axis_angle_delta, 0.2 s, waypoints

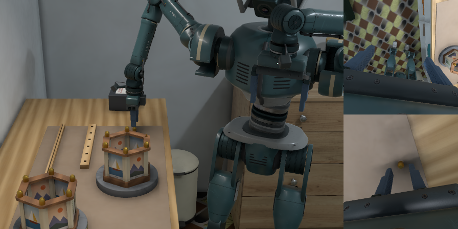R 9 -516 52, 0 0 -100, -96 -26 0, 36. L 486 113 439, 0 0 -100, 0 -100 0, 110. Base. Camera 1663 298 934, -84 -33 -42, -38 93 2

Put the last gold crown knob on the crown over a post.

right position: 0.0 0.0 -0.5
left position: 0.0 0.0 0.0
base: 0.0 0.0 0.0
